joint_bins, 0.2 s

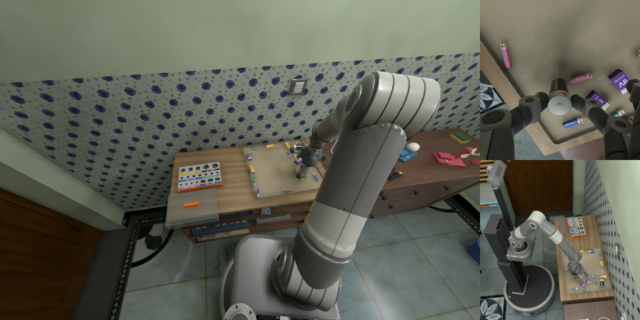R joints 17 29 1 112 -12 45 -13, 540 -144 932, 0 0 -100, 97 -26 0, 29, tips 0 -28 176, 30 101 173, 0 24 178, -30 103 172. Torso joints 788. Base. Camera 16 161 1651, 62 4 -78, 7 -100 0

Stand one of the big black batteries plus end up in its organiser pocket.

118 121 132 131 129 133 135 24 128 128 128 128 126 130 128 128 128 128 125 130 128 128 128 128
